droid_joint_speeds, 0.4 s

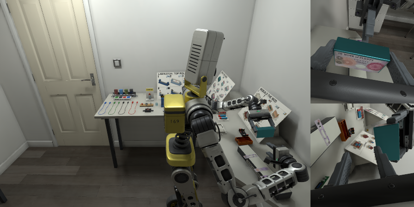R joints 22 41 -17 97 116 -78 14, 420 -135 203, -2 97 -25, -10 25 96, 42. L joints 41 23 -36 106 -94 68 -41, 431 -38 258, 4 -91 -42, -100 0 -9, 90. Torso joints 470. Base. Camera -112 -899 868, -6 89 -45, 100 4 -4

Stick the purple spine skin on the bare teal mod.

[0.04, 0.36, -0.30, 0.22, -0.65, -0.12, 0.16, 0.82, -0.01, 0.00, 0.00, -0.01, 0.01, 0.00, 0.00, 0.55, 0.000, 0.000, 0.000, 0.000]
